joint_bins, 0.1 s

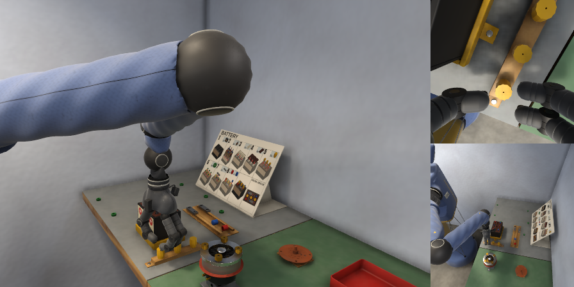R joints 122 65 -133 135 -71 -1 -119, 507 -386 55, -1 0 -100, 8 -100 0, 29, tips 0 -26 159, 15 26 160, -15 26 160. Torso joints 684. Base. Camera -54 -1042 558, 76 61 -23, 63 -78 1

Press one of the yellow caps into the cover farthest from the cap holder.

124 128 129 127 129 125 128 39 128 128 128 128 126 128 128 126 128 128 128 128 128
